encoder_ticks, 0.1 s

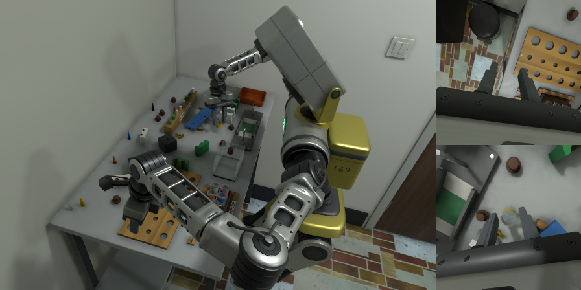R joints 113 68 -122 115 -74 77 -90, 359 -278 64, -14 16 -98, 75 66 0, 37. L joints 130 71 -121 107 -83 83 33, 438 360 171, 21 0 -98, 0 -100 0, 37. Torso joints 386. Base. Camera 179 792 833, 13 -76 -64, -97 -22 6
3338,2822,661,3354,1206,2924,1025,37,3525,2858,672,3264,1103,2997,2425,37,386,0,0,2048

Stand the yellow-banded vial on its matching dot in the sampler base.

3326,2821,658,3353,1196,2911,1028,37,3525,2858,672,3264,1103,2997,2425,37,386,0,0,2048
